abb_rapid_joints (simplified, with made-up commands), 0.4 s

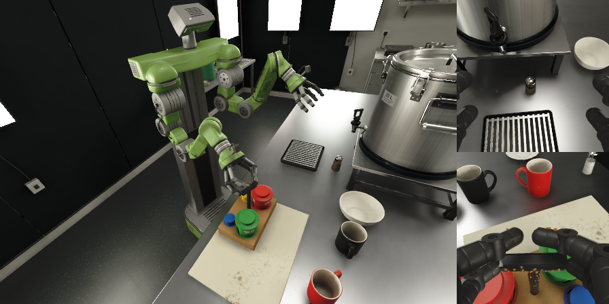R joints 2 -27 70 97 28 -102 125, 576 -229 212, 82 -9 -57, -11 -99 0, 7, tips 18 -15 140, 18 7 138, -18 40 146, -18 -39 146. L joints 8 -21 96 81 48 -132 139, 543 260 339, 78 11 -61, 14 -99 1, 110, tips 18 63 147, 18 -63 147, -18 -63 147, -18 63 147. Torso joints 707. Base. Camera 913 -609 751, -60 53 -60, 70 71 -8
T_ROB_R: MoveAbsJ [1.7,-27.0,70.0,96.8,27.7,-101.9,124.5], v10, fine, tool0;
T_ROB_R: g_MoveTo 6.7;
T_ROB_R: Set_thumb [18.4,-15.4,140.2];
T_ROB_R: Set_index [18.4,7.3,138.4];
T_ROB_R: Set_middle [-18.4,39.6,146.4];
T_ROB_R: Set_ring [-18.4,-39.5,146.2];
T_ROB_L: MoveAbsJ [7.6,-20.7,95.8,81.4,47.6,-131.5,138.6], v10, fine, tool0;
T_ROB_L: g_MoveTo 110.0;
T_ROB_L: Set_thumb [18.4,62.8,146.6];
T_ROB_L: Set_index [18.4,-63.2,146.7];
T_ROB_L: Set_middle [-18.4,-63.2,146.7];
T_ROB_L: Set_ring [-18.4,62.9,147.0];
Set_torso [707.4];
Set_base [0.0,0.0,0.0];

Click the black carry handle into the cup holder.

T_ROB_R: g_MoveTo 0.0;
T_ROB_R: Set_thumb [18.4,-9.5,138.6];
T_ROB_R: Set_index [18.4,-0.6,135.4];
T_ROB_R: Set_middle [-18.4,-9.8,127.2];
T_ROB_R: Set_ring [-18.4,9.6,127.1];
T_ROB_L: g_MoveTo 110.4;
T_ROB_L: Set_thumb [18.4,63.0,146.5];
T_ROB_L: Set_index [18.4,-63.5,146.3];
T_ROB_L: Set_middle [-18.4,-63.5,146.3];
T_ROB_L: Set_ring [-18.4,63.3,147.0];
Set_base [0.0,0.1,0.0];
